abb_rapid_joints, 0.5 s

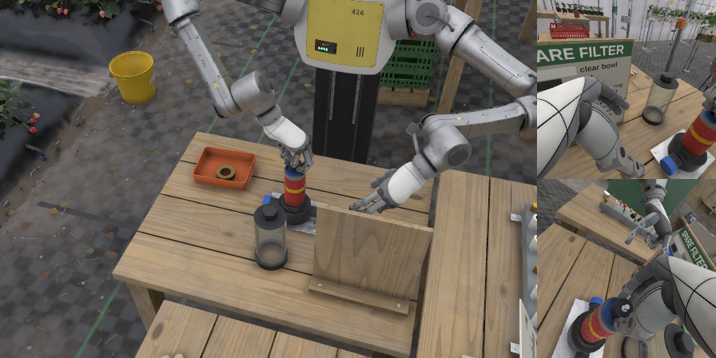R joints 115 51 -131 109 -16 13 117, 550 -27 212, -1 0 -100, 26 96 0, 25, tips 15 30 134, 26 71 136, 7 70 134, -11 47 60. L joints 43 69 -44 123 75 -41 58, 603 170 202, -16 -62 -76, -97 25 0, 85, tips 10 0 134, 25 -101 136, 7 -101 135, -11 -44 71. Torso joints 717. Base. Camera 1483 216 1186, -65 -22 -73, -30 95 -2
T_ROB_R: MoveAbsJ [115.2,51.2,-130.6,109.5,-16.2,13.4,117.2], vmax, fine, tool0;
T_ROB_R: g_MoveTo 24.6;
T_ROB_R: Set_thumb [15.2,30.0,134.1];
T_ROB_R: Set_index [25.6,71.4,135.6];
T_ROB_R: Set_middle [6.6,70.2,134.3];
T_ROB_R: Set_ring [-10.8,46.8,60.4];
T_ROB_L: MoveAbsJ [42.6,69.2,-44.5,122.6,75.4,-41.2,58.1], vmax, fine, tool0;
T_ROB_L: g_MoveTo 84.8;
T_ROB_L: Set_thumb [10.4,-0.4,134.0];
T_ROB_L: Set_index [25.4,-101.4,135.8];
T_ROB_L: Set_middle [6.7,-101.3,135.3];
T_ROB_L: Set_ring [-11.0,-43.7,71.1];
Set_torso [716.9];
Set_base [0.0,0.0,0.0];

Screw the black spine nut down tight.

T_ROB_R: MoveAbsJ [112.3,51.7,-127.1,106.7,-17.1,19.6,111.4], vmax, fine, tool0;
T_ROB_R: g_MoveTo 27.3;
T_ROB_R: Set_thumb [15.1,29.0,133.8];
T_ROB_R: Set_index [25.7,72.5,135.5];
T_ROB_R: Set_middle [6.5,70.9,134.0];
T_ROB_R: Set_ring [-10.8,46.9,60.5];
T_ROB_L: g_MoveTo 85.0;
T_ROB_L: Set_thumb [10.4,-0.3,133.9];
T_ROB_L: Set_index [25.3,-101.6,135.6];
T_ROB_L: Set_middle [6.6,-101.7,135.1];
T_ROB_L: Set_ring [-11.0,-43.7,71.2];
